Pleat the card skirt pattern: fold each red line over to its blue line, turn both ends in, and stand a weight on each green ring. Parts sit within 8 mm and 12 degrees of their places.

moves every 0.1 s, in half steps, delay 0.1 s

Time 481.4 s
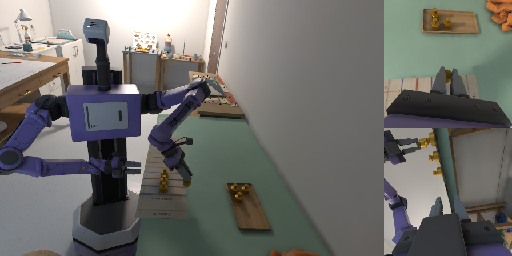C527 R453677485600500506500600500030e334645438 L510653444560579491485500401017e514581518

hold
hold
hold
B496500500
B484500500
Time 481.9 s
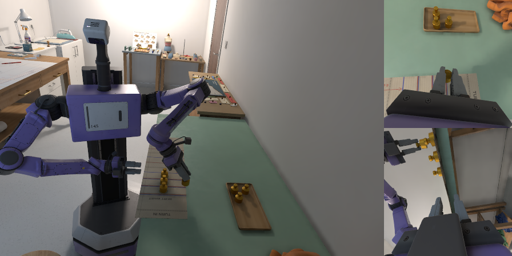C527 R453677485600500506500600500030e334645438 L509653444560580491485500401017e514580518

R499498501499500499500 B468500500
B454500500
R497496508 B447500501
B448500501
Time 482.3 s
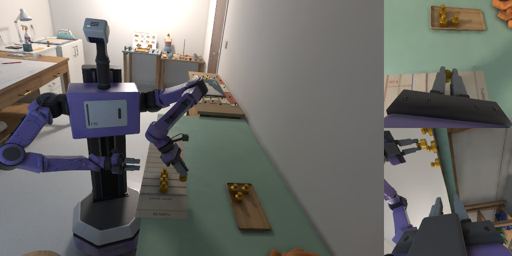C527 R449678495600500506500600500030e330645448 L505654454560580491485500401017e510580529

B456500501
B471500500
B488500500
L500502494
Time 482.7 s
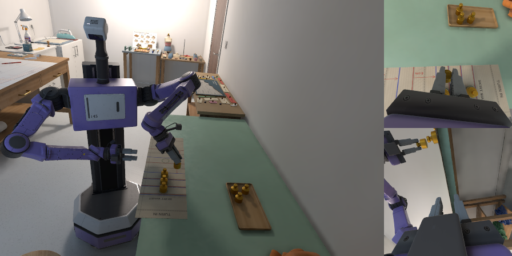C527 R442677513600500506500600499030e324646465 L498653473560579491485499401017e504580546

hold
hold
hold
hold
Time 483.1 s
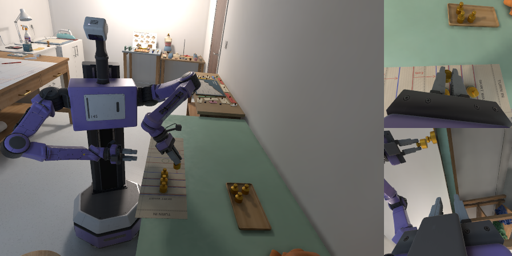C527 R442678512600500506500600500030e323646465 L498654472560580491485500401017e503580546

hold
R501500499 L501502499
R508500500 L500514500
R520498504 L500528503
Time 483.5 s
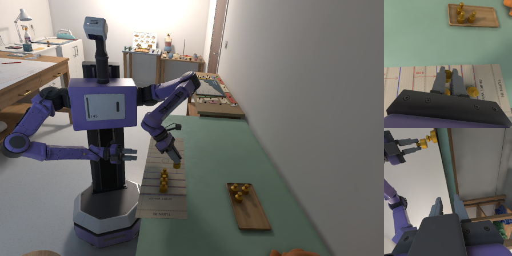C527 R442677513600500506500600500030e323646465 L498653472560580491485500401017e503580546

R541500503 L501554504
R561500504 L503572503
R573500506 L503574503
R578500507 L501560501
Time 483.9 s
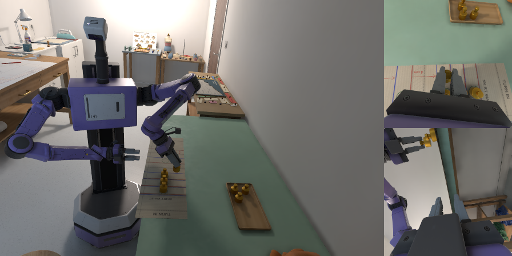C527 R447677513600500506500600500030e328647465 L498660473560579491485500401017e504583544

R565500505 L499540501
R548500505 L499524501
R527500502
R513500502
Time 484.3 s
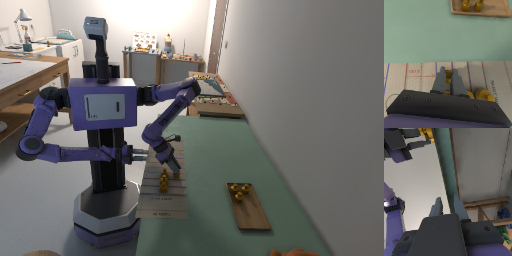C527 R458677514600500506500600500030e338648466 L499668473560579491485500401017e505587542

hold
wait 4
R500500497
R502502496
hold
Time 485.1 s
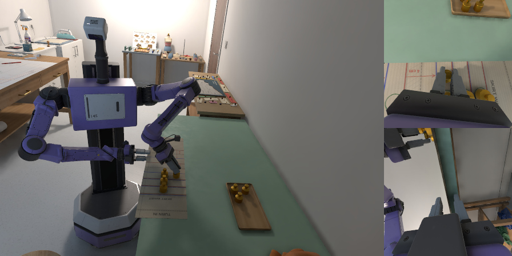C527 R459677514600500506500600500030e340648466 L499668473561579490485499401017e505587542

hold
hold
R500500500501500501470
hold
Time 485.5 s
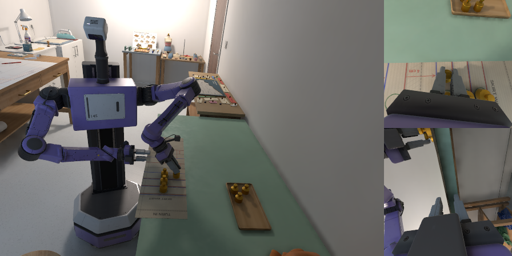C527 R460678514600500506500600500030e340648466 L499668473561579490485499401017e505587542

hold
hold
hold
R501494499
R500486497
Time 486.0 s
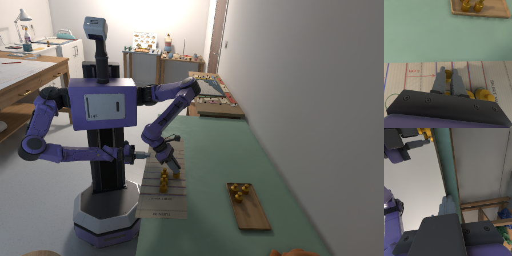C527 R460678514600500506500600500000e340648466 L499668473560579491485499401017e505587542

R500470492
R501458483
R501452469
R504454455
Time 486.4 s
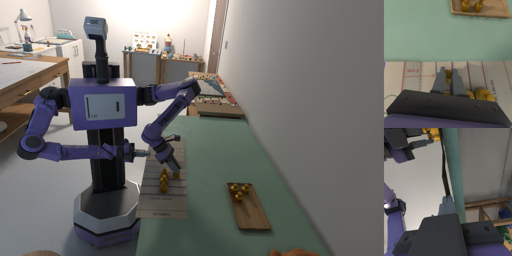C527 R459673513600500506500600500000e339646465 L499668473560579490485499401017e505587542

R505464444e479470486
R507478437
R507496434
R507510434
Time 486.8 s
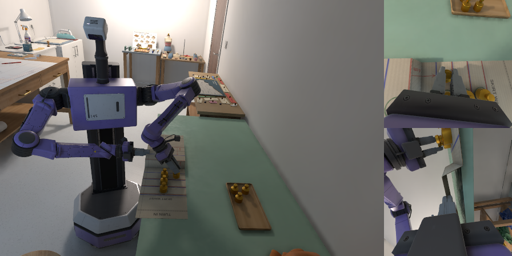C527 R460668506600500507500600500000e336641463 L498668473561579490485499401017e505587542

R506528439
R506540448
R504548461
R502550473
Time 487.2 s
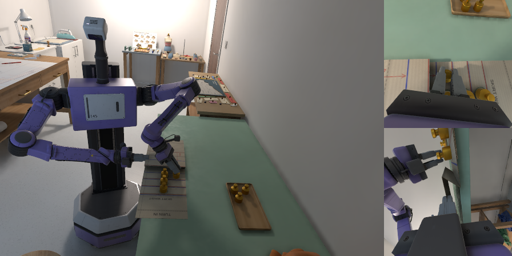C527 R460671496600500507500600499000e333640462 L498668473561579491485499401017e505587542

R502542485 L503502500
R502530493 L501496501
L501490507
L498482518
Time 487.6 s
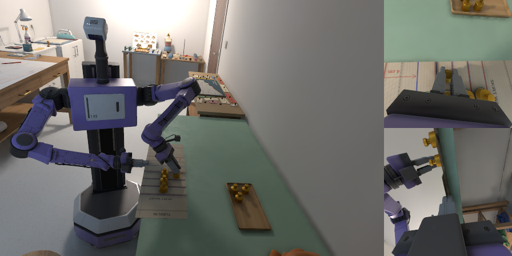C527 R461676494600500507500600500000e333643463 L499668473560579491485500401017e505587542

L489482535
R500502500500502500500 L478488550
L461494555
L447498552
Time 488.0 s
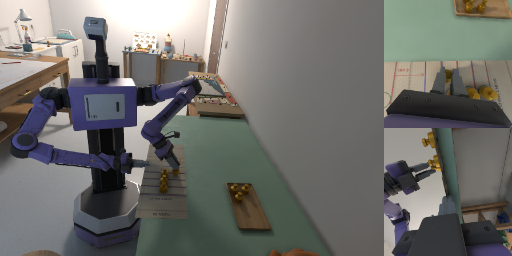C527 R461677494600500507500600500000e334643464 L497666478560580491485500401017e506585545

L436500537
L434504523
L447510511
L466514504
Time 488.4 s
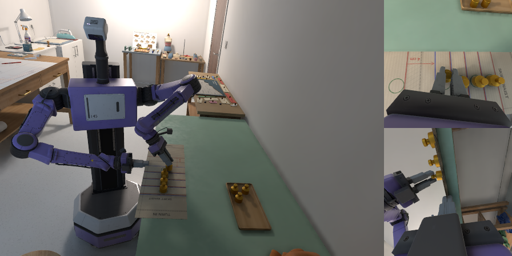C527 R461677494600500506500600499000e334643464 L487666484560579491485500401017e505584545

L484514501
L493512501
hold
hold
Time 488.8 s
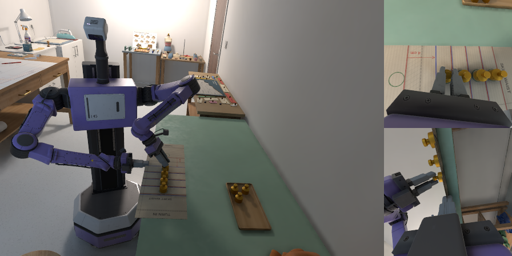C527 R461677494600500506500600499000e334643464 L484668484560579491485500401017e503584542

L500504500
hold
hold
L500500500500500500500
hold
hold
R499502499
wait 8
R499502499503502500530 L500500500500500500515
hold
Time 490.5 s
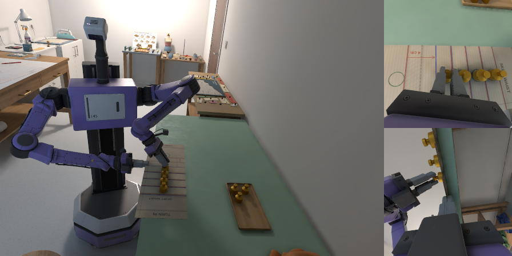C527 R461677494600500506500600499000e334644464 L484668484560579491485499401017e503584542

hold
hold
L500498500
R494500500 L500490500
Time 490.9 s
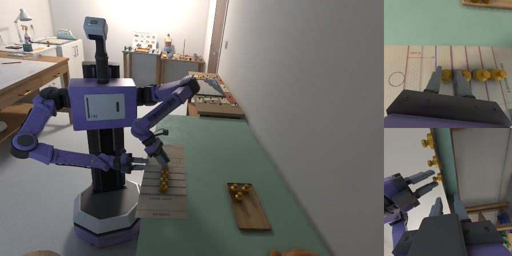C527 R461677494600500506500600500030e334644464 L484668484560579491485499401032e503584542

R486500499 L501478499501500501500
R470500497 L510456496
R458498498 L524436491
R456498503 L553436481500496500500
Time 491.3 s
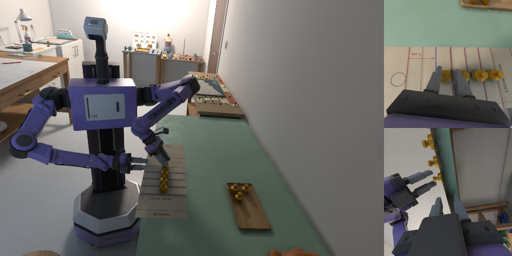C527 R459677494600500505500600500030e332644464 L485665484560579491485500401032e503583543

R461498514 L585448468500494500511
R475500537 L612470459501492499500
R485502566 L631484450501492499500
R491504593 L639494450501492499500
